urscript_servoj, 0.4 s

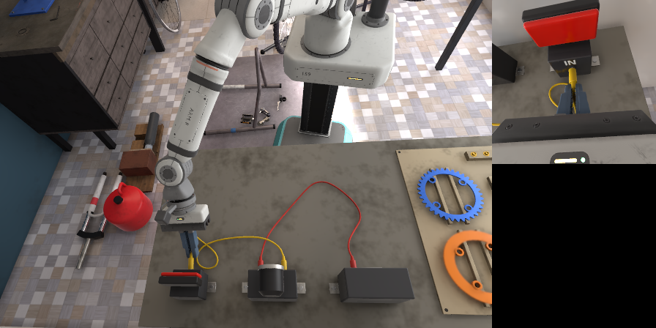R joints 24 62 70 -115 -31 -89, 813 -213 926, 63 22 -74, 24 -97 -8, 5. Torso joints 585. Camera 925 51 1635, -47 -24 -85, -27 96 -12
servoj([0.4164, 1.0832, 1.2283, -2.0106, -0.5353, -1.5491])
rq_move(243)
set_torso([0.585])

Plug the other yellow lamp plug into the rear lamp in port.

servoj([0.4148, 1.0855, 1.2273, -2.0068, -0.5311, -1.5520])
rq_move(255)
